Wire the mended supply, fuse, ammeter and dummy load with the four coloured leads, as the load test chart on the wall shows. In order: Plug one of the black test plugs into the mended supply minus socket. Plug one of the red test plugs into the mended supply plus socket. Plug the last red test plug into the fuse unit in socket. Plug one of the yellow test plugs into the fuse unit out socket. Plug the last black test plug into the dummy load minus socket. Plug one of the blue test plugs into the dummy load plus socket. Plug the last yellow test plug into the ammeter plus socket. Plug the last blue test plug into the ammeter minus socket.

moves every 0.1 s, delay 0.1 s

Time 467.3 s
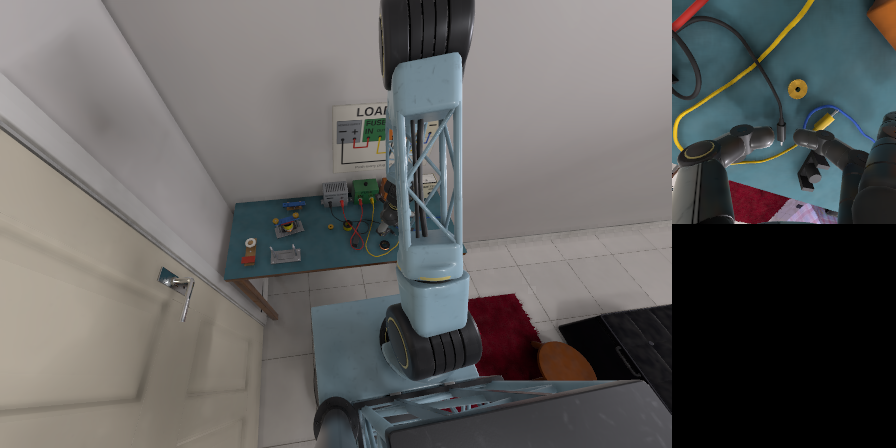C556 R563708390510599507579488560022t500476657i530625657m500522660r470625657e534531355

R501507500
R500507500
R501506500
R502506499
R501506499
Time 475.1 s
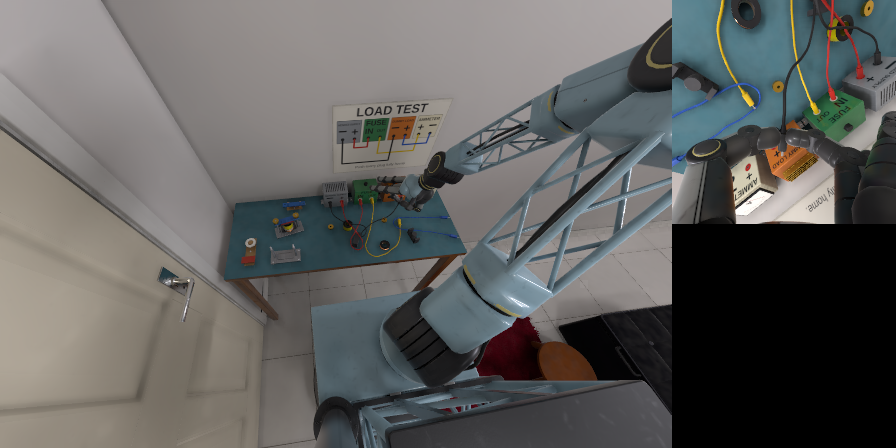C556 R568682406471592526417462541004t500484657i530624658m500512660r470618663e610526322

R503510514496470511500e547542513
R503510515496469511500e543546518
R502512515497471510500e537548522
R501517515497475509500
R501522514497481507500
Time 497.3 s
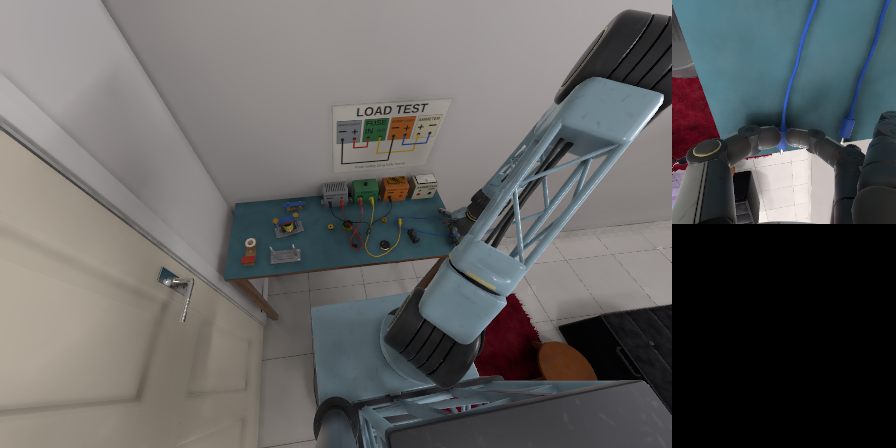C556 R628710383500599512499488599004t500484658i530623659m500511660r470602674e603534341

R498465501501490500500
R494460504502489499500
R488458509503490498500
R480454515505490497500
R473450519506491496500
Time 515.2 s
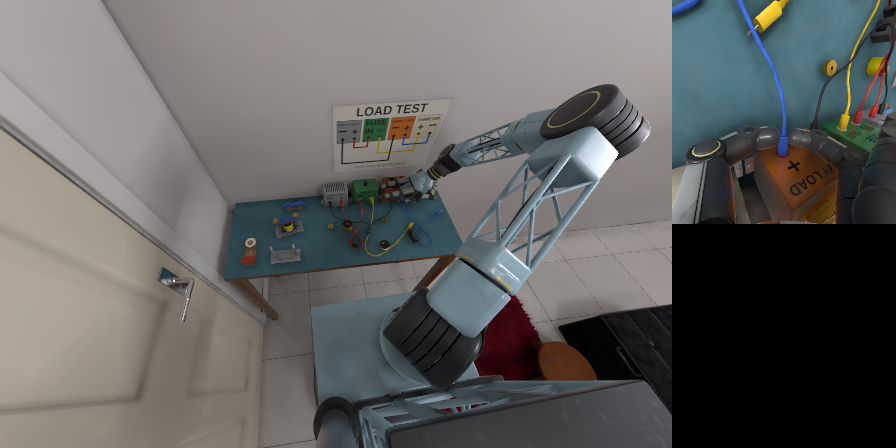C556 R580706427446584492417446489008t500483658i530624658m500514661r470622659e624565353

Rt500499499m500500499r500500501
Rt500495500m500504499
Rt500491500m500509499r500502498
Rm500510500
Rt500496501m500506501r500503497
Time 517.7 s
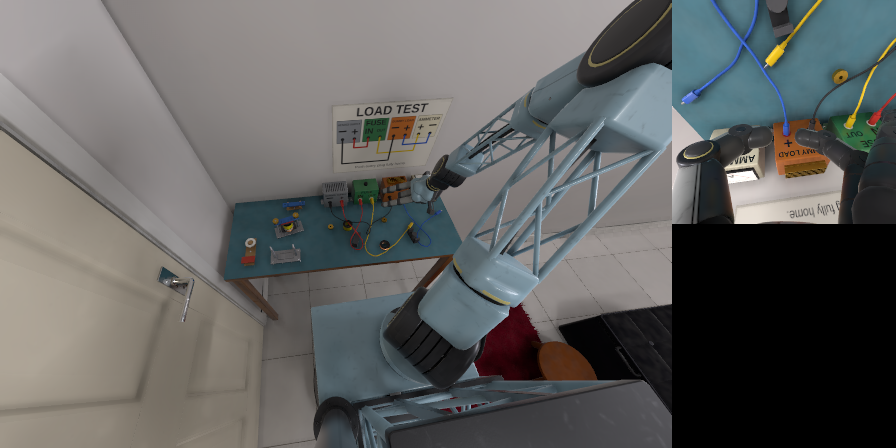C556 R585689412492592538400491500026t500474658i530625657m500524660r470625657e596524333

R502502486500508493500
R503502485497509494500e454487507
R504502485493509497500
R505502485486509504500
R505504487480508510500
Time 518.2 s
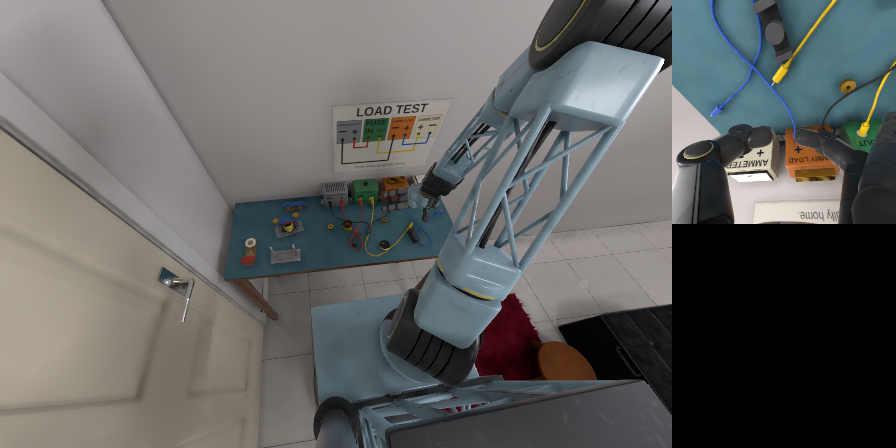C556 R586690405502595531401497515026t500474658i530625657m500524660r470625657e578520337

R506511487478507512500
R504519488479505511500
R503527492485504508500
R502530496491502505500
R502527497496501502500
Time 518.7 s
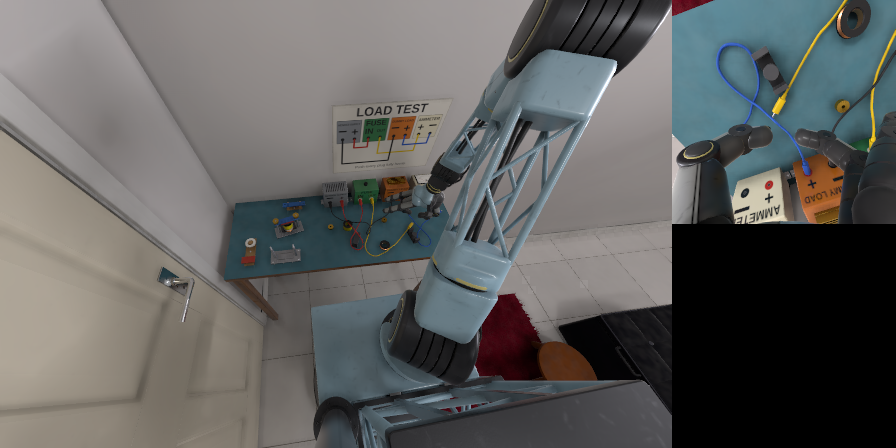C556 R587699399488599504404488526026t500474658i530625657m500524660r470625657e580528347

R501520499
R501512500
hold
R501501499
hold
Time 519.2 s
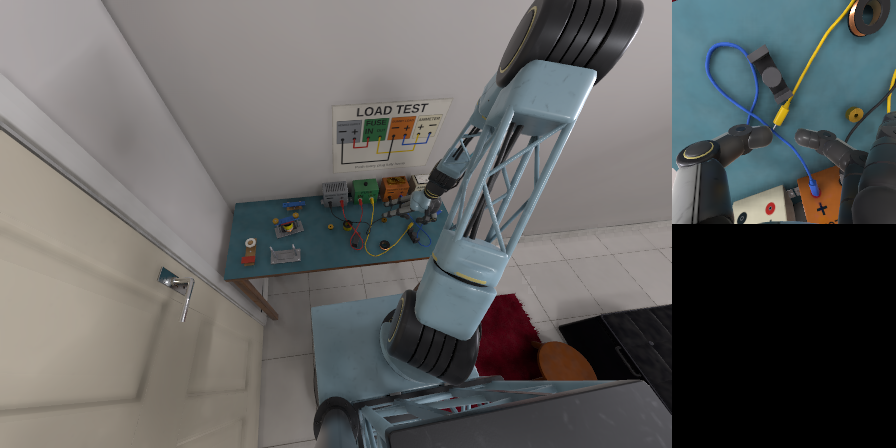C556 R587705399488599503404488526026t500474658i530625657m500524660r470625657e582532351

hold
R501502499
R500503497
R500504496500501500500
R500505495
R500505495501501500500
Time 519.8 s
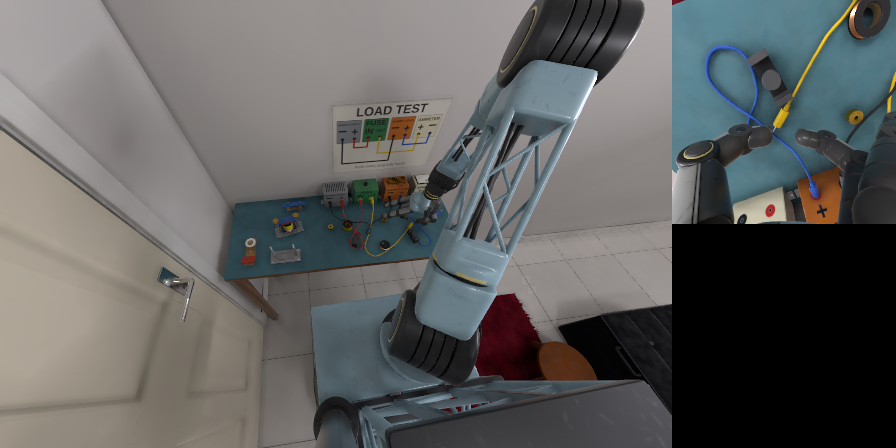C556 R587705398488599503404488527026t500474658i530625657m500524660r470625657e582532352

R500506495501501500500
R500505496
R499505496500501500500
R499505496
R500506496500501500500
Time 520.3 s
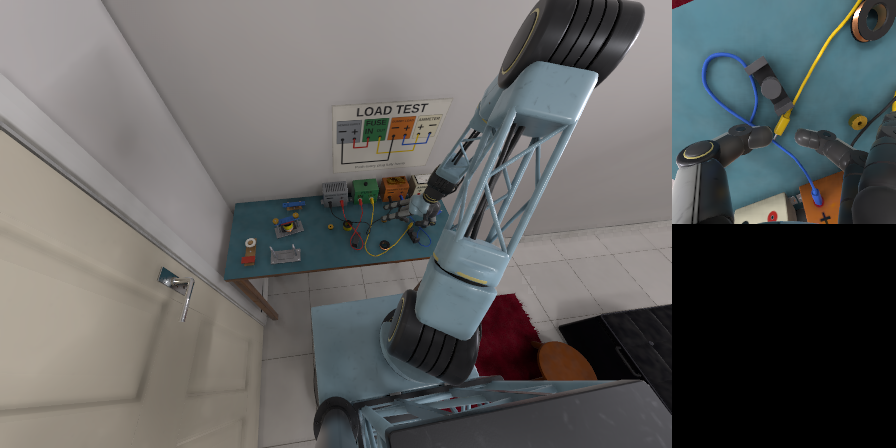C556 R586708397489599504405488528026t500474658i530625657m500524660r470625657e583533352

R500507498
R500507499
R498505500
R497502501
R496501501
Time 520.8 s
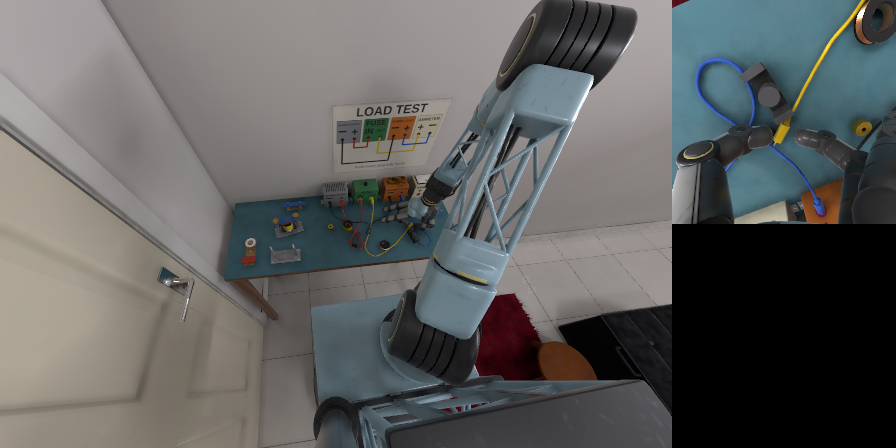C556 R585710396489599504405488529026t500474658i530625657m500524660r470625657e584534354

R495501501
R495501501
R495501502
R495501502
R495501501t500500499
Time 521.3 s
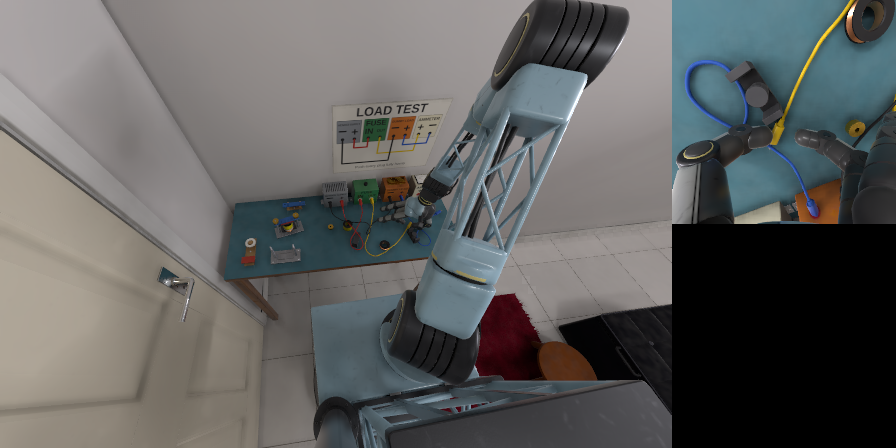C556 R583710397489599504405488529026t500474658i530625657m500524660r470625657e582534354

R495501501
R497502501
R498503501
R500504500
R500505499
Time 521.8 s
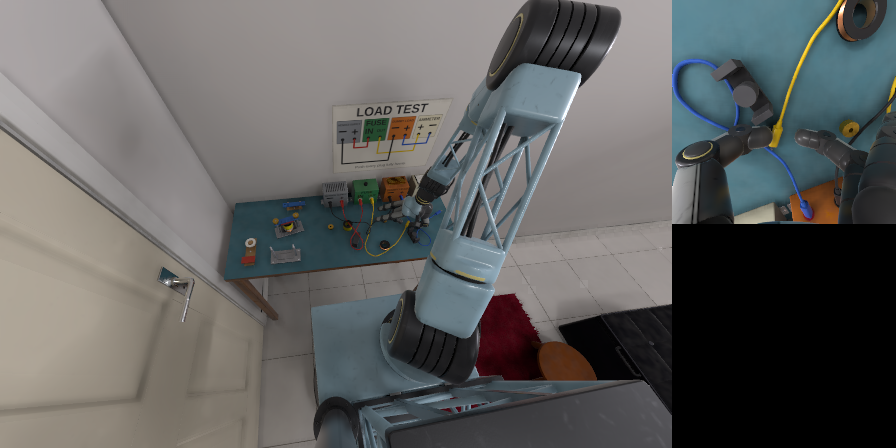C556 R580711398489599504405488529026t500474658i530625657m500524660r470625657e581535355

R501505499
R501505499t500501501
R501505499
R501500499
Rt500500501
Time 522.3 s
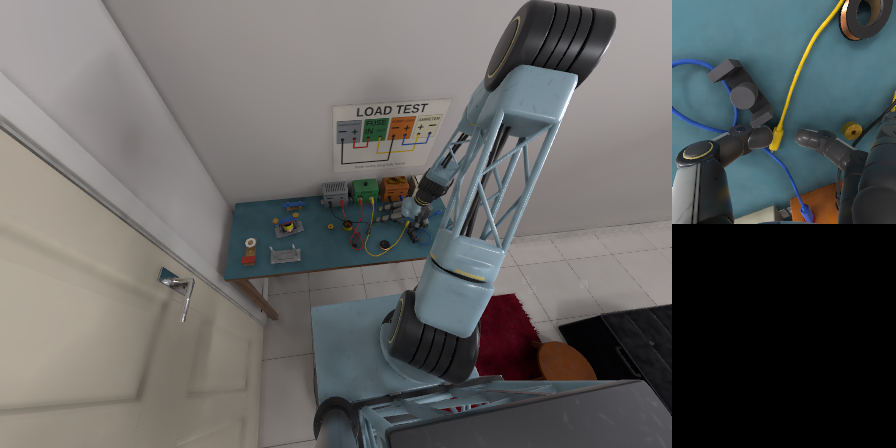C556 R581712398489599504405489529025t500475657i530625657m500524660r470625657e580536356

hold
hold
hold
hold
hold
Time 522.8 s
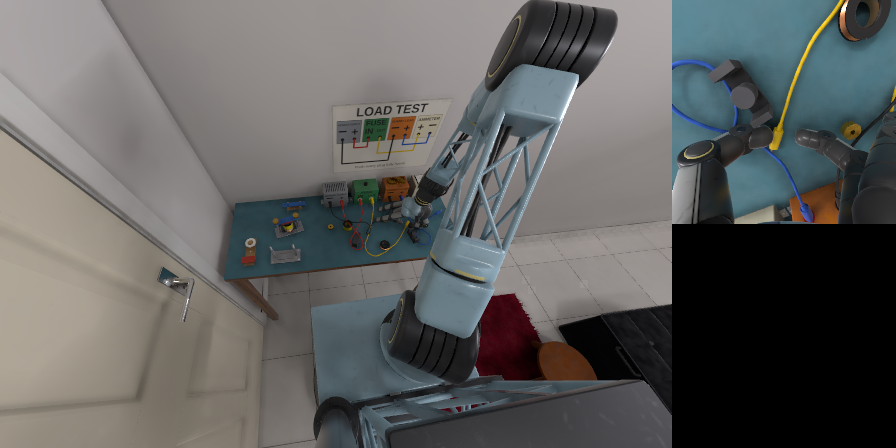C556 R581712398489599504405488529026t500475658i530625657m500524660r470625657e581535356

R503502497t500502500m500498500
R504502494t500505500m500495500
R504503494m500495500
R502504497t500504500m500495500
Rt500503500m500495500
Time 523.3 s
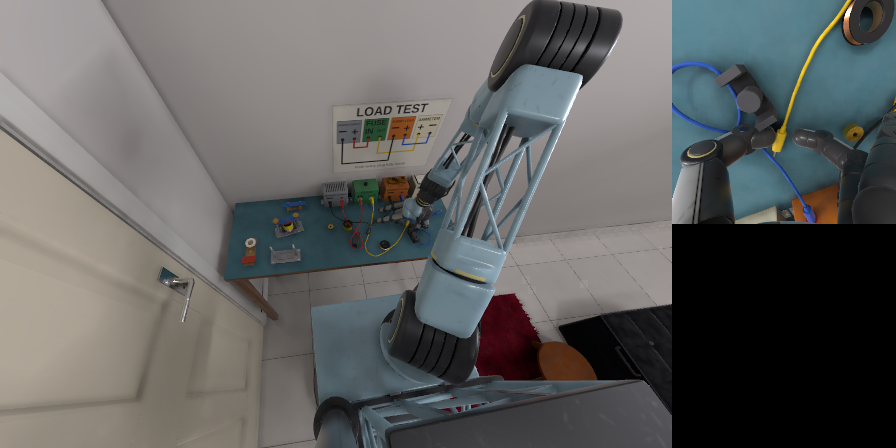C556 R582712396489599504405488529017t500479658i530625657m500519660r470625657e582535355

Rt500503500m500495500
Rt500503500m500495500
Rt500504500m500495500
Rt500504500m500495500
Rt500502499m500495498
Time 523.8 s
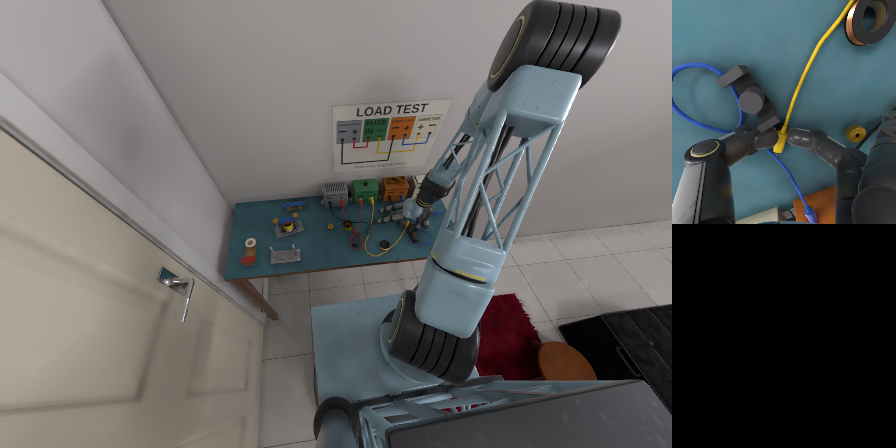C556 R582712396489599504405489529008t500482658i530625657m500513661r470625657e582535355

Rt500508495i500497503m500486491r500496504
R500503499t500514492i500493506m500477485r500493506
Rt500516491i500491508m500476484r500493506
Ri500492506r500492506
Ri500492506r500492506
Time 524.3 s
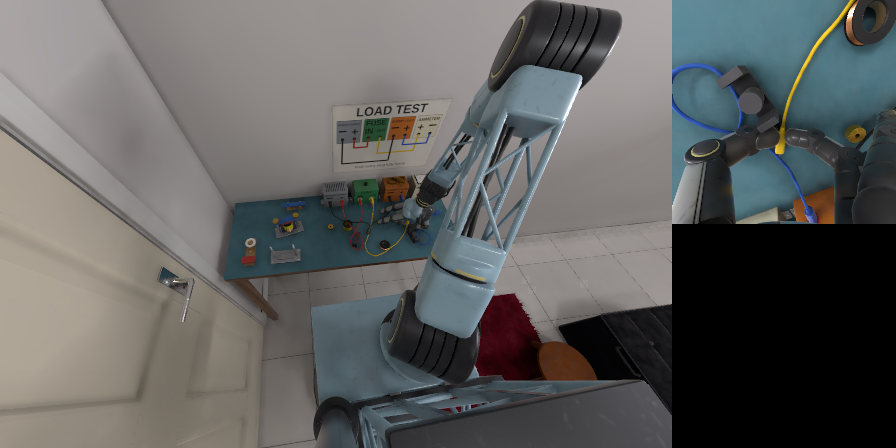C556 R582712396489599504405488529005t500483657i530618663m500511659r470618663e582536355

Ri500505496r500509492
Ri500506496m500476484r500511491
Rr500511491
Ri500505496
Ri500507494
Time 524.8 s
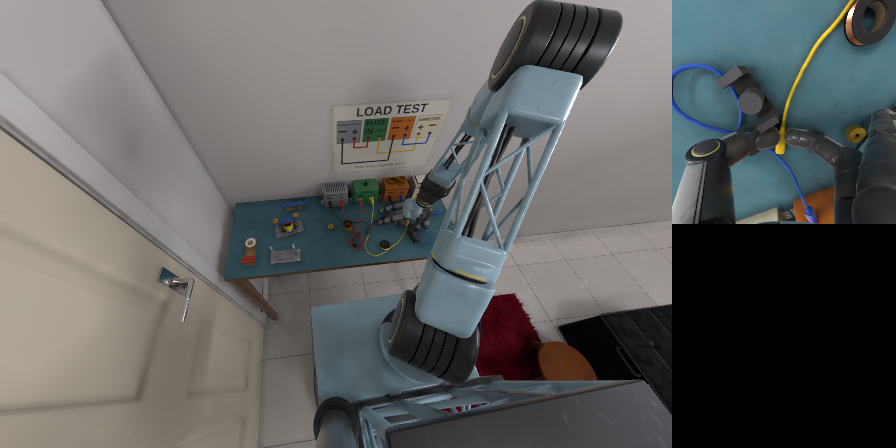C556 R582712396489599504405488529004t500483658i530616664m500511660r470626656e582536355

Ri500507494r500501499
hold
hold
hold
hold
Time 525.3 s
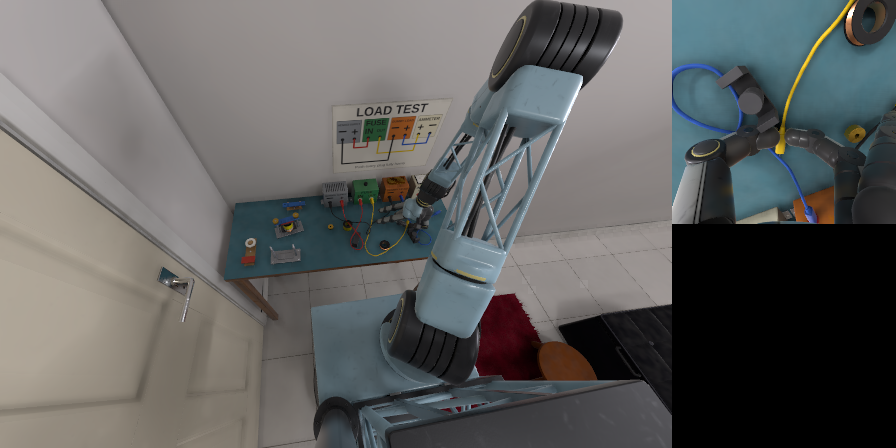C556 R582712396489599504405488529004t500483658i530624658m500511660r470626656e582536355

R500494499
R500485499500499501500
R500474499501498500500
R501466498501497500500
R499460497502497499500
R498457495503497499500
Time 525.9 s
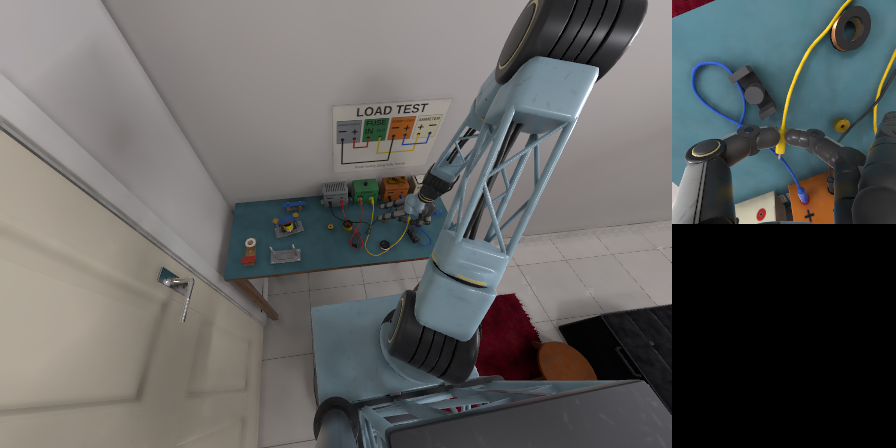C556 R581701396489599505404488526004t500483658i530624658m500511660r470626656e578526345

R495454492505497497500
R494451490507497496500
R492448489508497496500
R492448489508497496500
R493449489508497496500
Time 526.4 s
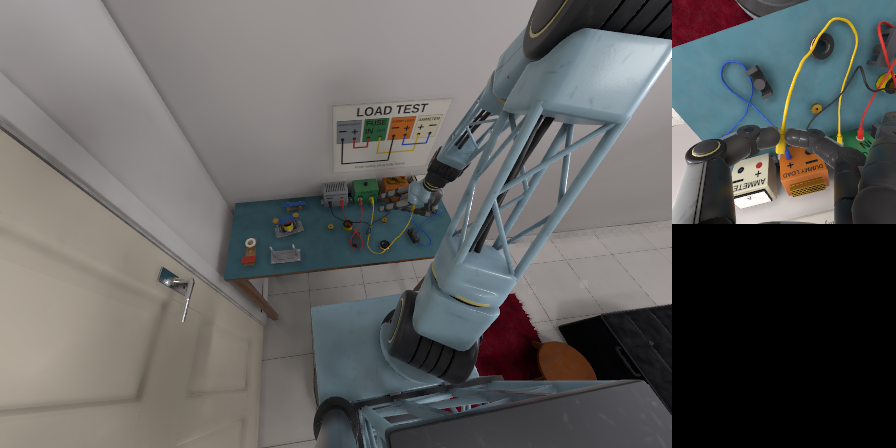C556 R578676392494599515402491520004t500483658i530624658m500511660r470626656e567509319

R492449489508497495500
R492448488507497495500
R493448488507497496500
R493449489508496496500
R493449489508496496500
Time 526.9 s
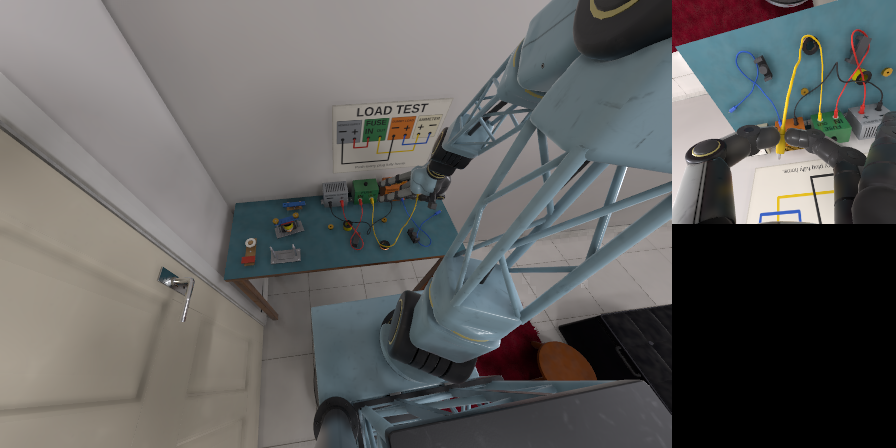C556 R574649387501596529401497514004t500483658i530624658m500511660r470626656e553499287

R495454491507496497500
R505477502503495502500
R517505514497493508500
R524525523494493511500
R523532522493494511500
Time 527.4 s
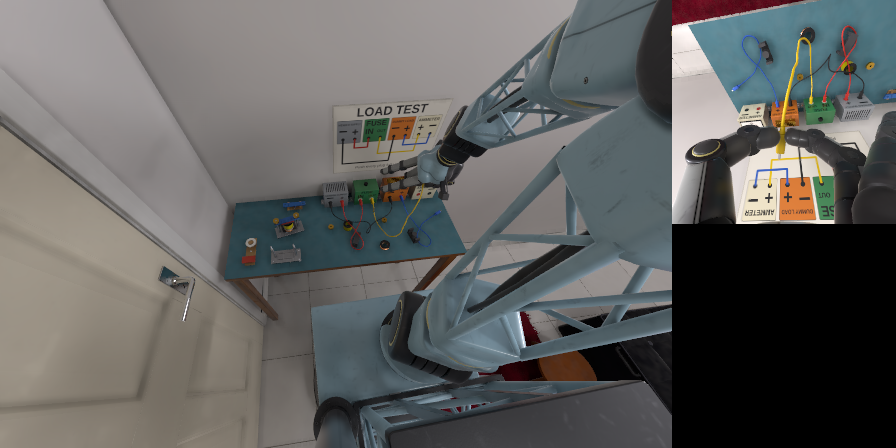C556 R576637388495594533400494504004t500483658i530624658m500511660r470626656e553499284

R520533518493495510500e523511562
R521535519493495510500
R522537521493494510500
R523537520494494510500
R522536520494495510500
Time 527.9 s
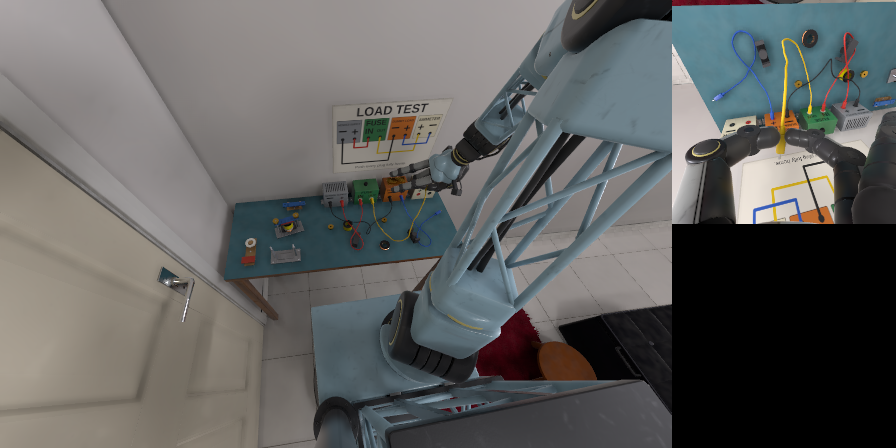C556 R585654398476595520403476496004t500483658i530624658m500511660r470626656e567507316

R521536520493495510500e537529550
R520536520493495509500e538533547
R521537520493495509500e537537545
R521536520493495510500e535540544
R521537520494495510500e533543542
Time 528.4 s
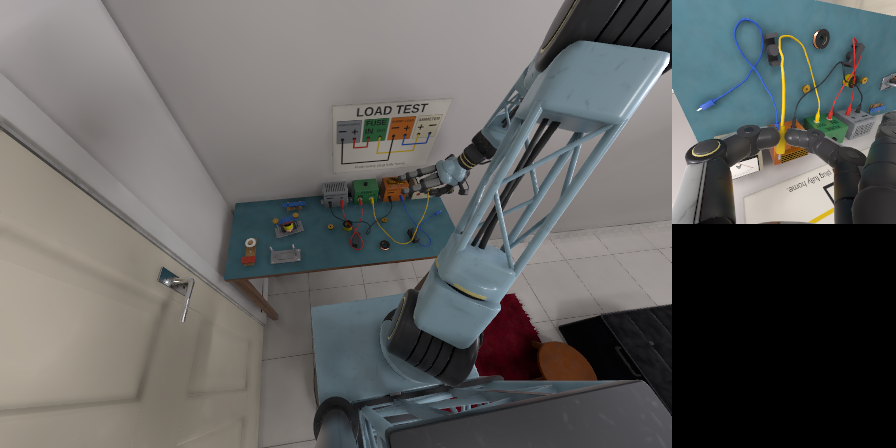C556 R595672408459591505409459492004t500483658i530624658m500511660r470626656e586525341

R519537520494495509500
R516536518495496508500
R512533516496497506500
R508530512498498504500
R504528510499499502500
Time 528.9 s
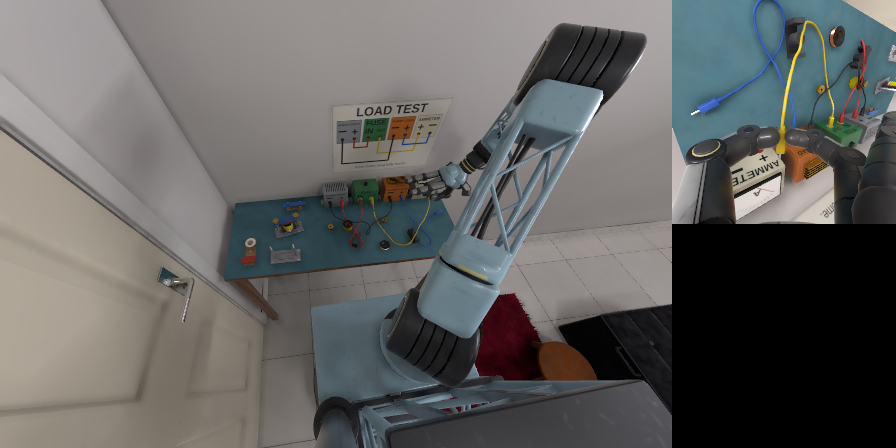C556 R602689417447584492416446490004t500483658i530624658m500511660r470626656e598547358

R501528510
R500528510
R500526509
R500521506e500513510
R500514504
